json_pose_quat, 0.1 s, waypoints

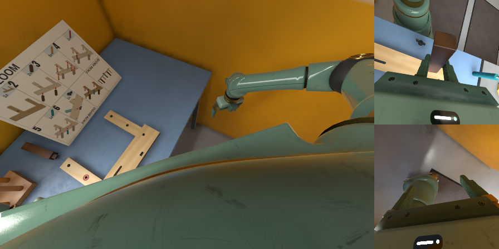R 378 -288 -9, -2 1 -100, 1 -100 -1, 110. L 86 334 150, -46 -40 -79, -78 60 16, 31. Base. Camera 111 4 627, 37 -13 -92, -30 -95 2
{"right": {"position": [0.378, -0.288, -0.009], "rotation": [0.003, -1.000, -0.005, 0.008], "gripper": 0.110}, "left": {"position": [0.086, 0.334, 0.150], "rotation": [0.314, 0.441, -0.838, 0.070], "gripper": 0.031}, "base": [0.000, 0.000, 0.000]}

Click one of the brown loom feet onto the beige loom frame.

{"right": {"position": [0.377, -0.288, -0.009], "rotation": [0.001, -1.000, -0.004, 0.009]}, "left": {"position": [0.086, 0.329, 0.148], "rotation": [0.324, 0.408, -0.850, 0.076], "gripper": 0.021}, "base": [0.000, 0.000, -0.001]}
